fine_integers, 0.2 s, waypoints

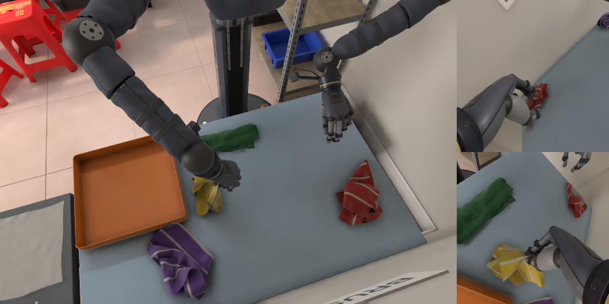R 549 -235 107, 0 -32 -95, -1 95 -32, 0, tips 14 37 125, 24 48 125, 5 50 125, -10 43 56, -22 41 51. L 509 132 133, 42 1 -91, -90 17 -41, 25, tips 15 -26 124, 24 -67 126, 6 -67 126, -10 -40 66, -21 -39 60. Base. Camera 829 -262 847, -44 10 -89, 28 96 -3
54859,-23479,10742,-177,30986,-5010,0,1355,3670,12509,2393,4780,12484,533,5003,12514,-976,4263,5576,-2175,4145,5111,50911,13201,13281,-17981,21204,-3864,2537,1508,-2647,12420,2358,-6679,12550,648,-6688,12553,-970,-4007,6586,-2094,-3943,5970,0,0,0

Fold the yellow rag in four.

54791,-21873,9103,-170,30737,-6223,0,1664,5544,11849,2187,4248,12283,552,4418,12168,-988,4267,5555,-2119,4092,5140,50949,13240,13216,-18012,21232,-3885,2517,1526,-2690,12500,2356,-6721,12550,645,-6730,12551,-974,-4044,6577,-2068,-3945,5986,5,-1,-3
